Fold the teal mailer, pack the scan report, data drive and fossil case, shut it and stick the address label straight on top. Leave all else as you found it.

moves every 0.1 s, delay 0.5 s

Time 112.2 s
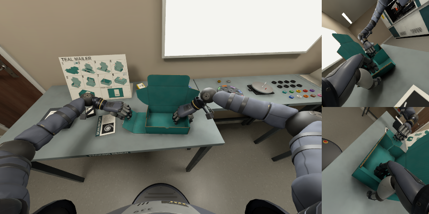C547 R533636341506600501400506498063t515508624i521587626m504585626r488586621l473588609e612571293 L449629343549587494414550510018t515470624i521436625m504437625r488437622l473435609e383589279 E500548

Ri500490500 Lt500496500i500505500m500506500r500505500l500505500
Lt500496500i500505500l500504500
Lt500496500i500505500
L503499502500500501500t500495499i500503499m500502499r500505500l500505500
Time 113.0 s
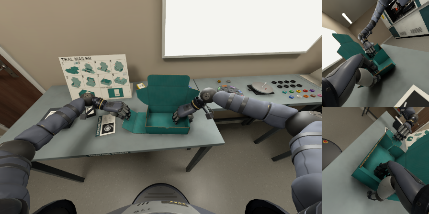C547 R533636341506600501400506498063t515508624i522587626m504585625r488586621l473588609e612571293 L449629343549587494414550510001t515464625i521447626m504448626r488449622l472447609e383589279 E500548

L516487501501500517500i499518492
R505514498i499490499 L515488501502499518500m501511494
L515489501502500518500
Ri499497500m501505502 L516490501502500518500
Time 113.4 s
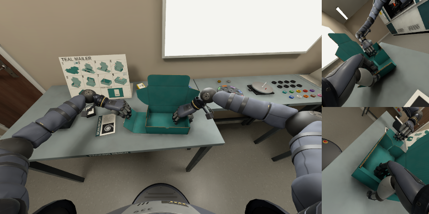C547 R533636341506600501400506498063t515508624i522587626m504586625r488586621l473588609e612571294 L453625343537593496408538511000t516461623i520448625m503449625r487451623l472451609e382586280 E500548

Ri500500501m501504502 L517491501502499518500
Ri500502501 L517492501502499518500
Ri500503501m501503503 L518492501502500517500
Ri500505501m501502503 L519492501502500515500
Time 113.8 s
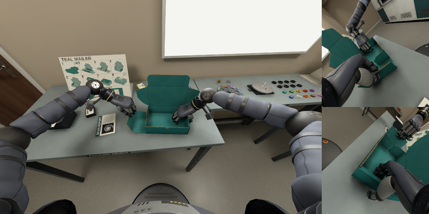C547 R533636341507600501400507498060t515508624i521578624m504588624r488586621l473588609e612571293 L458620343512599499401512512000t516461624i520448625m503450626r488451622l472451609e383578287 E500548

Ri500506501 L520491501502500511500
Ri500507501m501501503 L522492501501500506500
Ri500509500 L524492501
Ri500510500m501499502 L525494501t503469484l502502499e515495511
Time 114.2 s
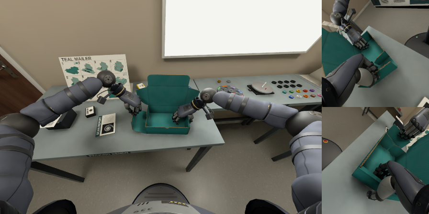C547 R533636341507600501400507498060t515508624i521578625m504588625r488586621l473588609e612571293 L464616343485599501402485512000t516461624i520448625m504450626r488451622l472451609e390572296 E500548

Ri500510500m501499502 L526496501e516495511
Ri500508500 L527498501
Ri500509500m501499502 L527500501
Rm501498502 L520503501t501482493i500510496m501506497r500504498l502503499
